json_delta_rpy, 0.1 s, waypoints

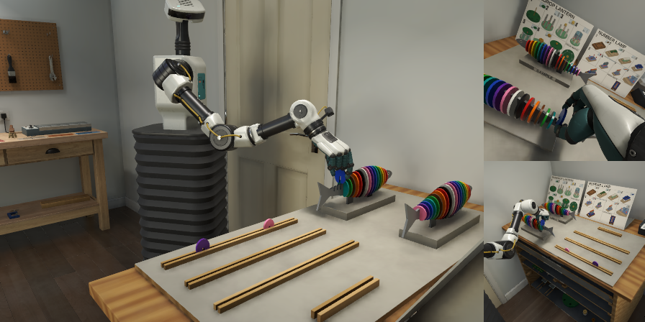R 657 -358 146, 15 16 -98, 80 -60 3, 21, tips 15 22 124, 15 72 125, 7 45 63, -10 43 56, -22 42 51. Base. Camera 654 -1526 439, -25 94 -22, 97 26 -1

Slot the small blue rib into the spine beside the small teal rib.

{"arm": {"position": {"x": 0.1, "y": -0.1, "z": -12.3}, "rotation": {"roll": 0.1, "pitch": 0.0, "yaw": -0.1}, "grip": 0.07, "thumb": {"thumb_x": 1.0, "thumb_y": 11.1, "thumb_z": -2.1}, "index": {"index_x": 1.5, "index_y": -11.7, "index_z": -2.2}, "middle": {"middle_x": 0.0, "middle_y": 0.0, "middle_z": -0.1}, "ring": {"ring_x": -0.3, "ring_y": -0.6, "ring_z": 0.2}, "little": {"little_x": 0.7, "little_y": -1.1, "little_z": 1.3}}, "base": {"forward": 0.7, "left": -0.5, "turn_left": 0.0}}
